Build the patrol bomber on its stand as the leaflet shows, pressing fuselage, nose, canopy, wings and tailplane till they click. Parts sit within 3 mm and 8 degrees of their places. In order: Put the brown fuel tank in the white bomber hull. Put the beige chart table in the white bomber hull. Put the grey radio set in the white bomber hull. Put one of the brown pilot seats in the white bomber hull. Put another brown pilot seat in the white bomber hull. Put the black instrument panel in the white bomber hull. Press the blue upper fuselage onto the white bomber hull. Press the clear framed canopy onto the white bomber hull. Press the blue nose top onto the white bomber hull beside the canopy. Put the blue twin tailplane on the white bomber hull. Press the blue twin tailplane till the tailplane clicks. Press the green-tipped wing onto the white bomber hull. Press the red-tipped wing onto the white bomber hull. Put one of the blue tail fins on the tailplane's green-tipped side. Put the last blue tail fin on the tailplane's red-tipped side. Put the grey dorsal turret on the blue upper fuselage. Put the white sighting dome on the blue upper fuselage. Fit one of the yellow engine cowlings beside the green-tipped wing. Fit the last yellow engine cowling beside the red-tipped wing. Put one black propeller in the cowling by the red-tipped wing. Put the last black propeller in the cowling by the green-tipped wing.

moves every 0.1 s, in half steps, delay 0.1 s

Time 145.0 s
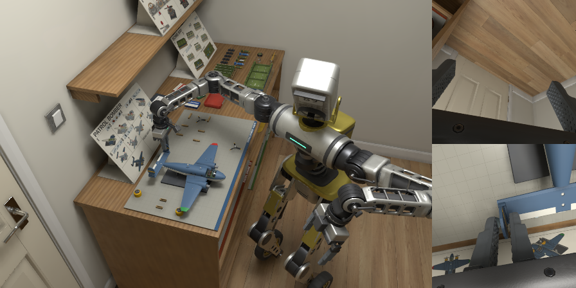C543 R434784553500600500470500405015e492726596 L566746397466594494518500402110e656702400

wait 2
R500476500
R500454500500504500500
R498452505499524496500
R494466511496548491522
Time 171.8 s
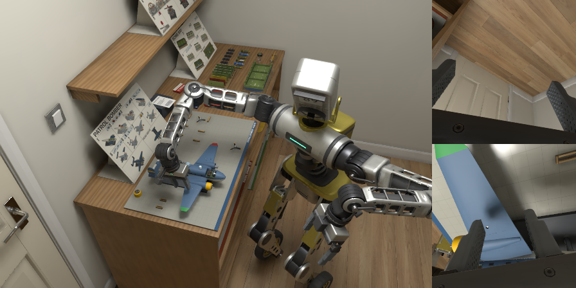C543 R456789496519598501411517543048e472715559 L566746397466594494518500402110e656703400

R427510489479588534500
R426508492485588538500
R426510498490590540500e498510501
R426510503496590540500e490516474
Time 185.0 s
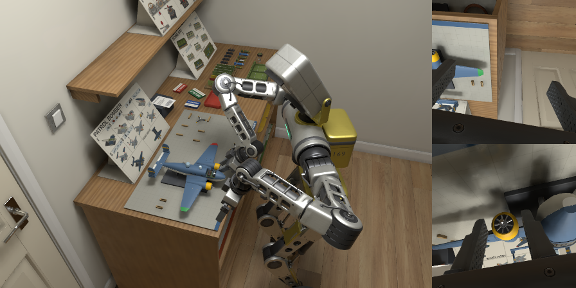C543 R496795528433571521470500405041e502709562 L502746436470594516453500412110e575702383

R500462500
R500456504500504500500
R497460520497522493500
R494472541492544484484
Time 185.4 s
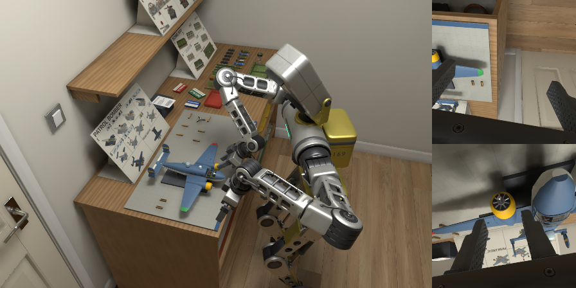C543 R496787529434571523467500406041e504703564 L502746436470594516453500412110e575702383

R493488560484566476500
R493500571479582474500
R494508573475590475500
R495510571471592479500
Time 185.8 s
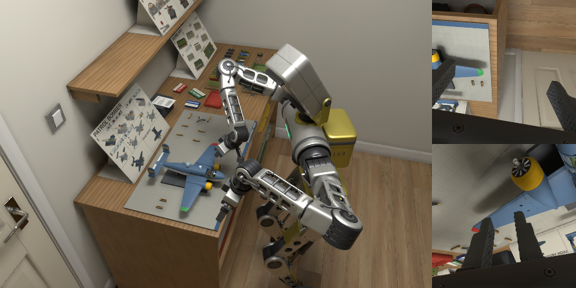C543 R495785541460583539430499429025e506702581 L502746436470594516453500412110e575702382

R494508567466590485500e539520605
R489506566464590490500e551516605
R486506563463590497500
R483506562463590504500
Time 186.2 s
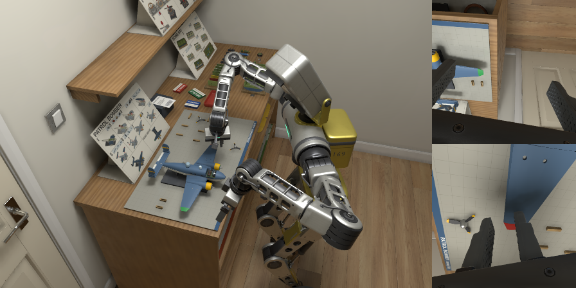C543 R494786555497595531400500490025e514707603 L502746436470594516453500412110e575703382

R481506561464590512500
R479508562468590517500
R475508563470590522500
R471508565474590527500e587526559
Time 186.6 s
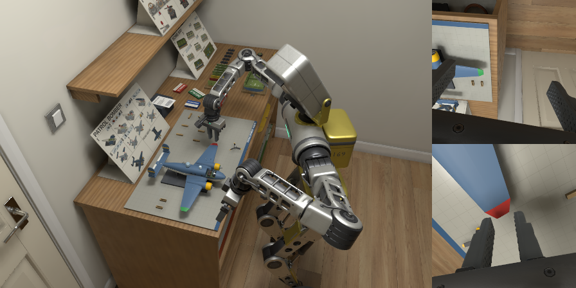C543 R489788571499600500422500563025e531714623 L502746436470594516453500412110e575703383

R470508567480590531500e585524549
R469510570485590534500e574526536
R469510574490590536500
R470512578497590537500
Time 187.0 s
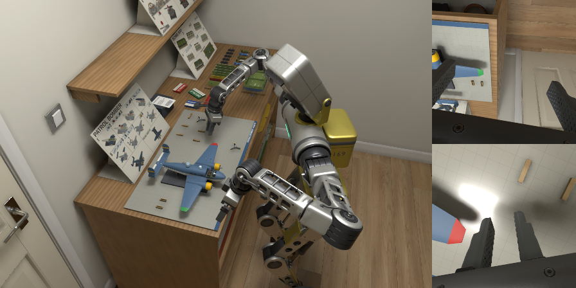C543 R482790586473596495480499598025e549720634 L502745436470594516453500412110e575702383

R471512580504590537500
R474512583510592537500
R477514586516592535500
R479516585521590533500e440498478
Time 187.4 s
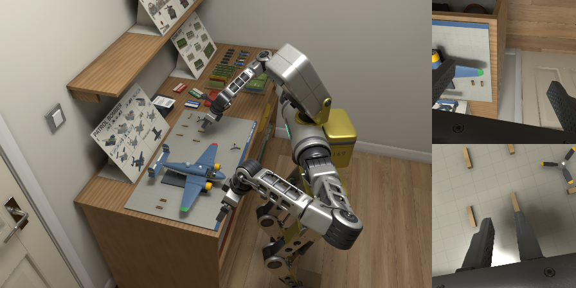C543 R476793604453585525546499589025e554724636 L502746436470594516453500412110e575702382

R482514582525586527500e419500467
R486510574528580521500e417504462
R494510556523562515500e432508464
R497506537516542509500
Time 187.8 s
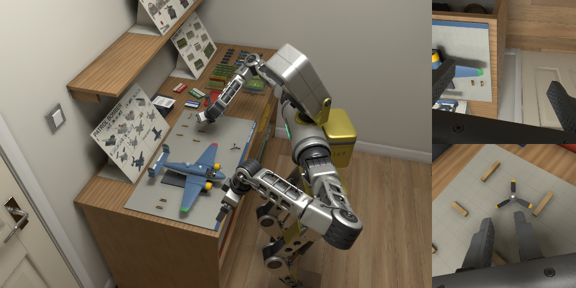C543 R473796620466569564589500546025e540724630 L502746436470594516453500412110e575702383

R498504522510524503500
R498506511
R498506505
R499502503
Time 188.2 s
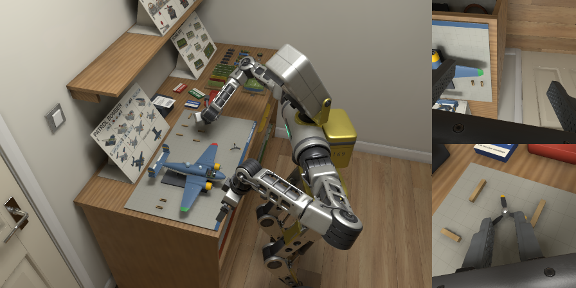C543 R473797625475564573595500533025e533726626 L502746436470594516453500412110e575702383

hold
R500500500
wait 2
R496512512500498500500
R492522524
R490530534
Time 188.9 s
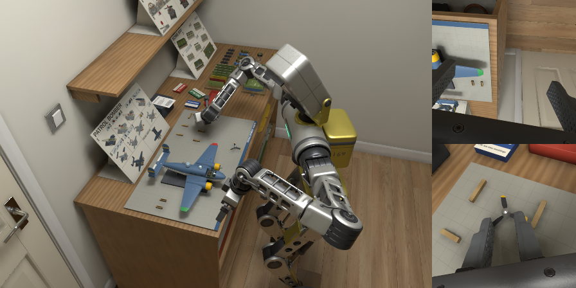C543 R472798626474564572594500533025e534726626 L502746436470594516453500412110e575702383

R488530535
R489526528
R491520521
R496512512
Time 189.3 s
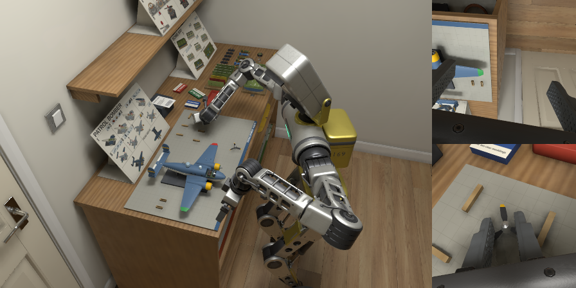C543 R470804633474564572594500533025e534729626 L502746436470594516453500412110e575702383

hold
hold
hold
R500500500500500500475
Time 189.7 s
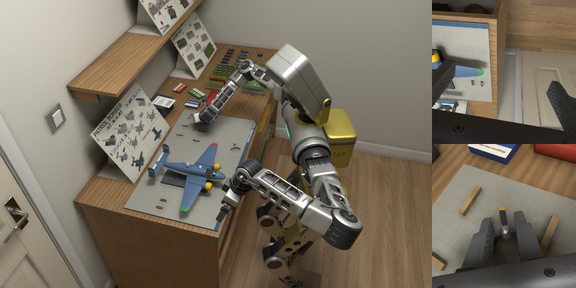C543 R469806634474564572594500534025e533729626 L502746436470594516453500412110e575702383

hold
hold
hold
R500498500
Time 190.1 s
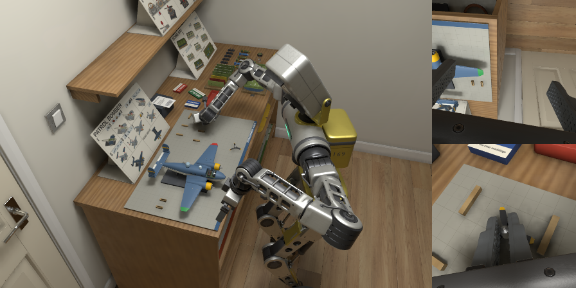C543 R469806634474564572594500534012e533729626 L502746436470594516453500412110e575702383

R500492500
R500484496497496499500
R503472480492478497500
R507464457484456493500
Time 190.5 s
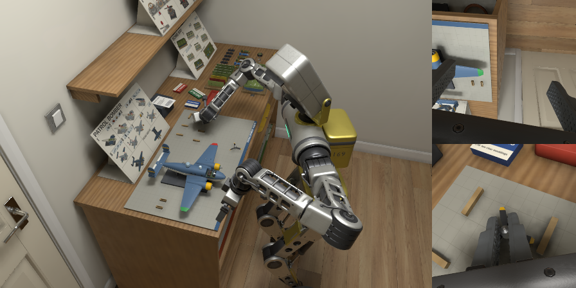C543 R469803633472565571593500537012e534728627 L502746436470594516453500412110e575702383

R516466430477434485500
R521474410474416478500
R525480403477408473500
R528480401482408470500
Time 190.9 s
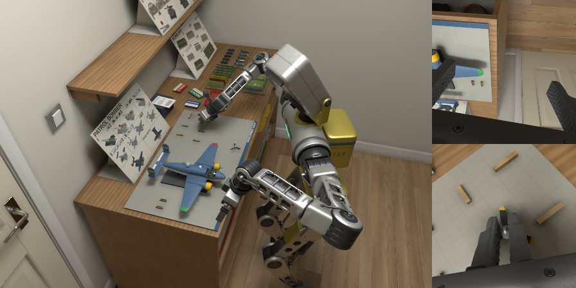C543 R473797617453580538562499579012e551725635 L502746436470594516453500412110e575702383

R533478402487408466500
R536478405491406465500
R537478406496406463500
R540478409505406462500
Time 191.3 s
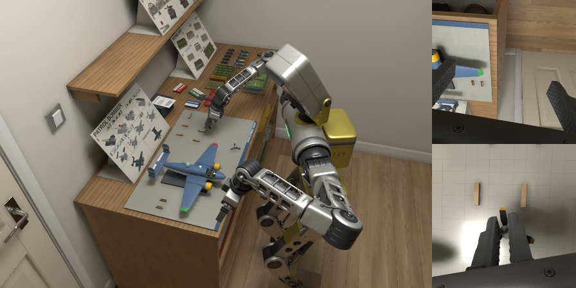C543 R479792599459591503506499600012e560725637 L502746436470594516453500412110e575702383

R541478411512406463500e431472477
R540476414517406466500e417464468
R539478418523408470500e408460456
R541482422529408474500
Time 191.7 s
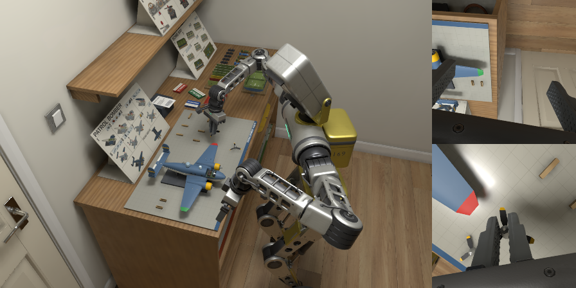C543 R489787578490599493433499574012e547720633 L502746436470594516453500412110e575702383

R538488425531408480500
R534498427533408485500
R528508427536408493500
R525512426536408499500e413476396
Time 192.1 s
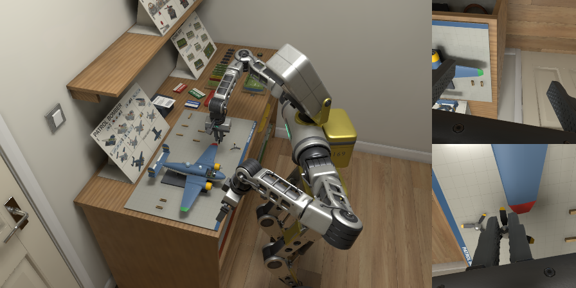C543 R497785562501599516401499513012e526713619 L502746436470594516453500412110e575702383

R522514425534408506500e423476384
R520514424532410511500
R518514420531410518500
R518516418528410521500
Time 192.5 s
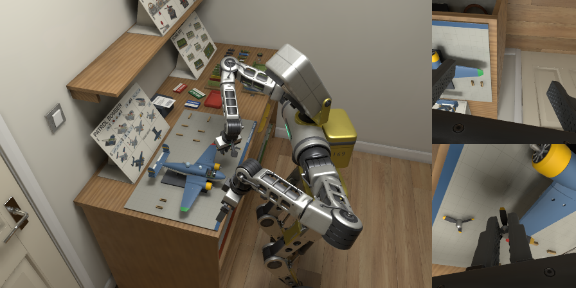C543 R501788545477591535416499446012e509708595 L502746436470594516453500412110e575702383

R518522418522414524500
R514530424516422524500
R511536444509444518500
R506536470504470511500
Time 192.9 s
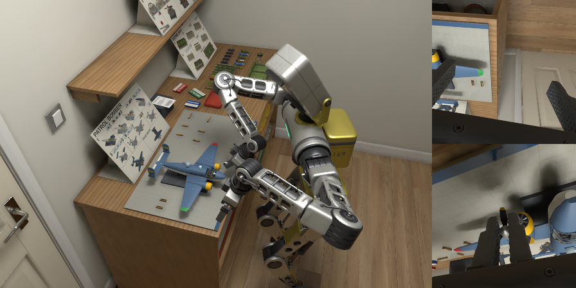C543 R505794528443579524462500408012e502710568 L502746436470594516453500412110e575702383

R498522490500488504500
R493508498
R493500503500500500500
R494500502
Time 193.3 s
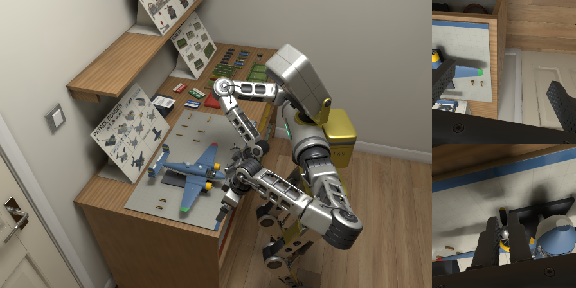C543 R504798526439577519470500404012e502713562 L502746436470594516453500412110e575702383

hold
hold
hold
R496500501
R491500504
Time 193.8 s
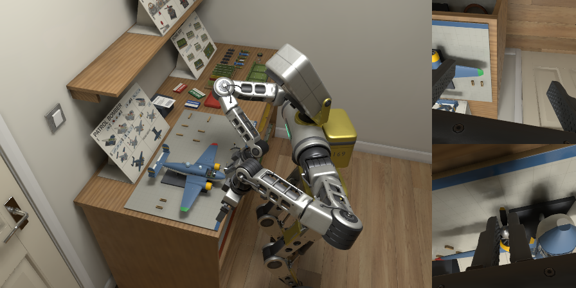C543 R504798526439577519470500405012e502713562 L502746436470594516453500412110e575702383

R491500504
R493500503
R493500503
R493500503
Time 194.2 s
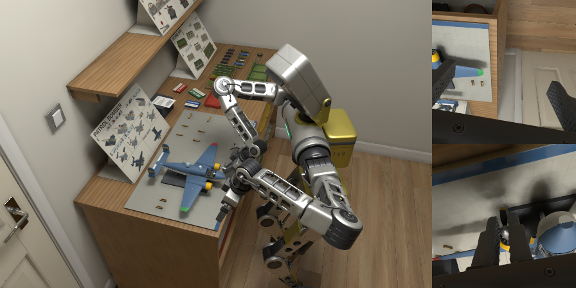C543 R502798527439577519470500405012e502712563 L502746436470594516453500412110e575702383

R493500503
R490500502
R488500502
R491500504
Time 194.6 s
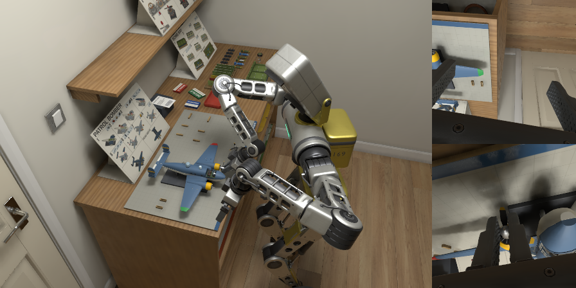C543 R500798528439577519470500405012e502712565 L502746436470594516453500412110e575702383

hold
hold
hold
R500500500500500500510
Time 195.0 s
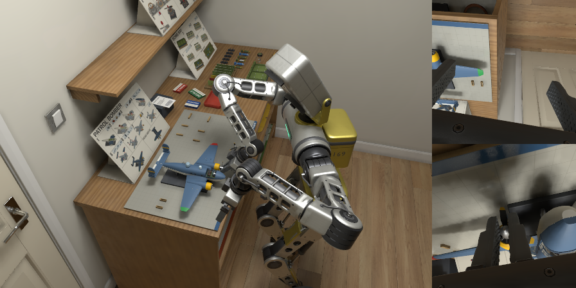C543 R499798528439577519470500405012e502711566 L502746436470594516453500412110e575702383

R500500500500500500508
hold
hold
hold
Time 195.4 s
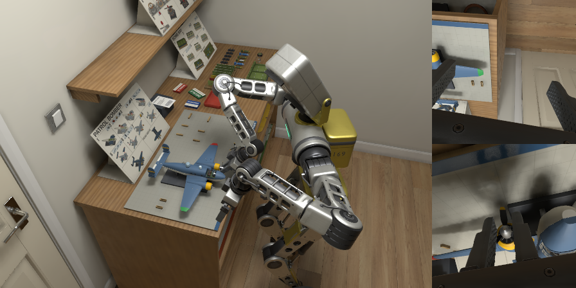C543 R499798528439577519470500405020e502711566 L502746436470594516453500412110e575702383

hold
R515500494
R526498490
R519488493
R507474502500502500500
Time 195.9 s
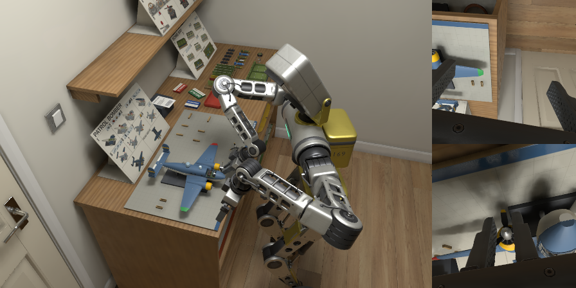C543 R502797527439577519470500405020e502712564 L502746436470594516453500412110e575702383

R504460516501512502500
R508452531501526504505e508470510
R516464563505554507500
R525486593508578510500
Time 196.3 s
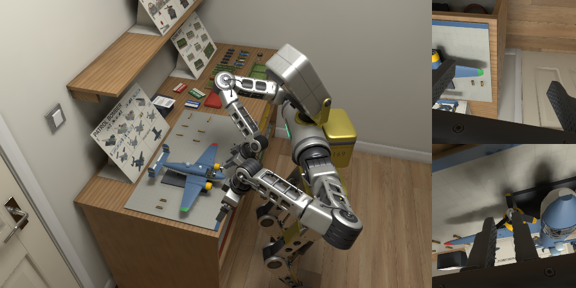C543 R503790530440576525461500408024e503707565 L502746436470594516453500412110e575702383

R533512607510590509500e496516512
R535528607510590509500e497516520
R533534597511586506500e498528533
R533534586510578505500
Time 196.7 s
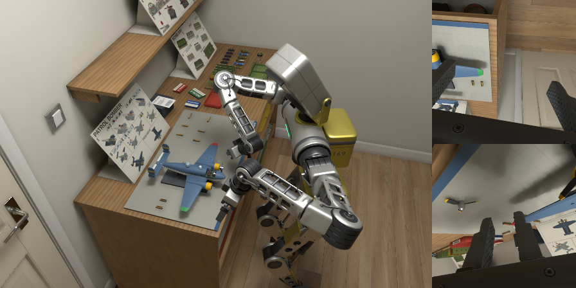C543 R510790551462570561415500448025e502710569 L502746436470594516453500412110e575702382

R525526565510560503500
R519518544507540502500
R509510524503520501500
R502508512
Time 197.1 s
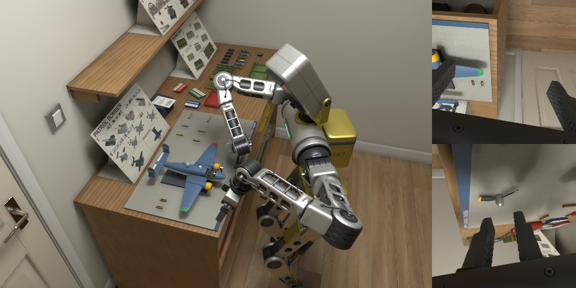C543 R515796566493564576400500491025e502716578 L502746436470594516453500412110e575702383

R500506504
R499502503
hold
hold
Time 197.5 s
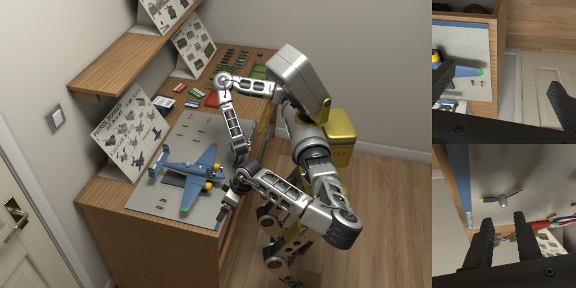C543 R516797568495564576400500494025e503717580 L502746436470594516453500412110e575702383

hold
R499512513
R497522527
R498528533
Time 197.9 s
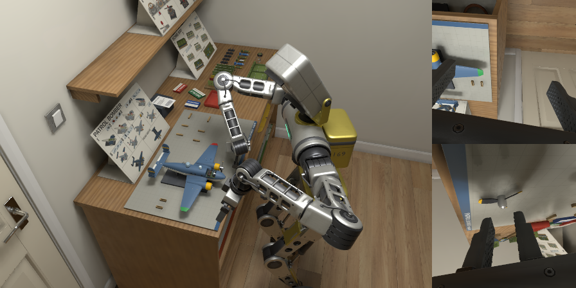C543 R515799570495564576400500494025e503717580 L502746436470594516453500412110e575702383

R498530533
R499526530
R499520524
R499512513
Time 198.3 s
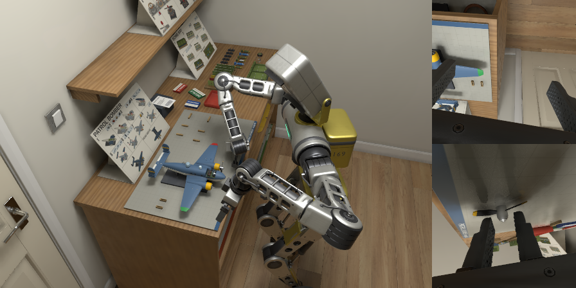C543 R515805576495564576400500494025e504720585 L502746436470594516453500412110e575702383

hold
R500500500
hold
R500500500500500500475
hold
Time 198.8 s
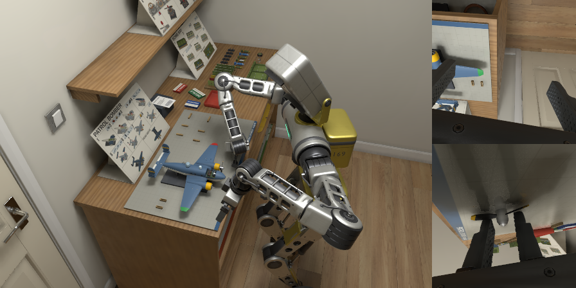C543 R515806578495564576400500494025e504721586 L502746436470594516453500412110e575702383

hold
hold
R500498500
R500490500
R500480500
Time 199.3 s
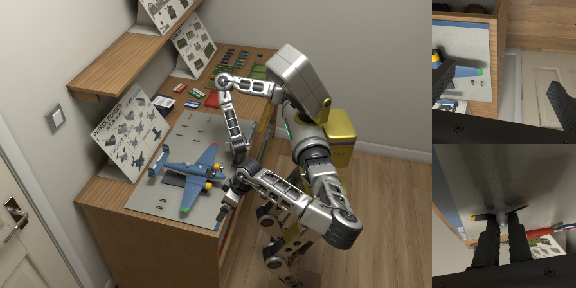C543 R515806578495564576400500494012e504721586 L502746436470594516453500412110e575702383

R500470500
R500462496497504499500
R499456470485520499500
R496454439468540501500
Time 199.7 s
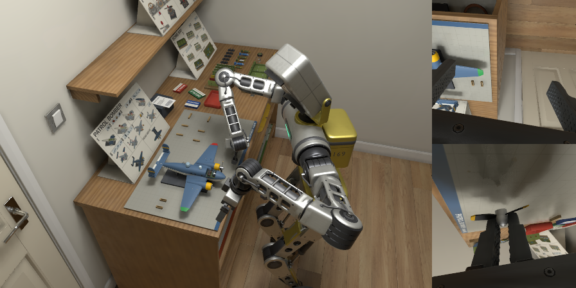C543 R515800577496565576400500495012e505716588 L502746436470594516453500412110e575702383

R492458407452560508500
R488466385442574516500e523480543
R483470374439580526500e520486535
R476474370440582534500e517490528
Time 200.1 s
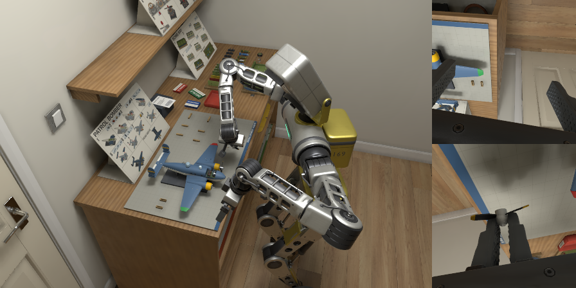C543 R513791559517586548406499535012e509710596 L502746436470594516453500412110e575702383

R472474372446582544500
R469472375455582550500
R469472386464576552500
R469474396473570553500
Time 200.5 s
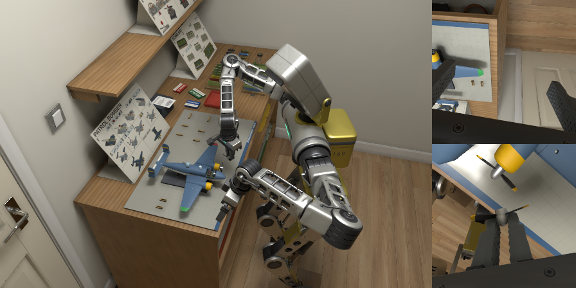C543 R507784531501600503445498583012e511706598 L502746436470594516453500412110e575702383

R468486405482568554500e464494396
R467504410489568556500e457530362
R469528415496566555500e463554343
R476558428500556549500e481568340
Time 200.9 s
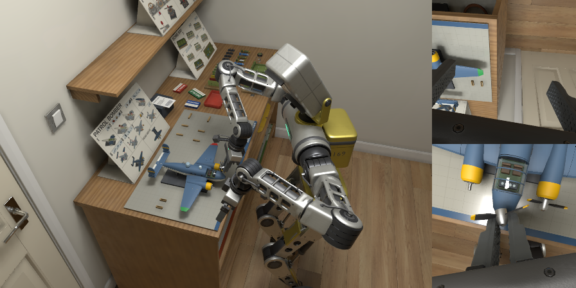C543 R500781511462592500494498600012e504706576 L502746436470594516453500412110e575702383

R484576446504544537500e500570361
R490568468503528525500
R494548485502514512500
R493524498
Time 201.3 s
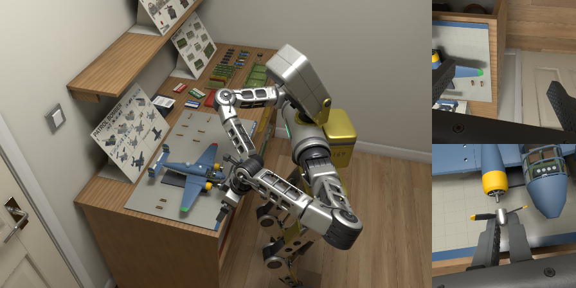C543 R496795498440578517528500596012e503719547 L502746436470594516453500412110e575702383

R493506503
R494500502500500500500
R496500501
hold
